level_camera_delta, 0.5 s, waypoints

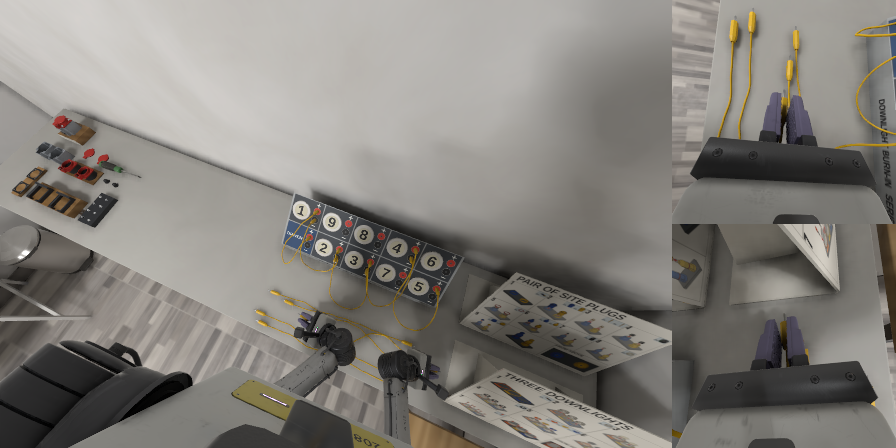R 305 858 -168, 80 57 -17, -27 9 -96, 11. L -103 840 -16, -69 61 41, 45 -8 89, 11. Base. Head 20 69. Camera 913, 0 93 36, 100 0 0

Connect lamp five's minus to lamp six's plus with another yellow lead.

R477441539555505541489 L660404542502510438489 B500500500 E501500
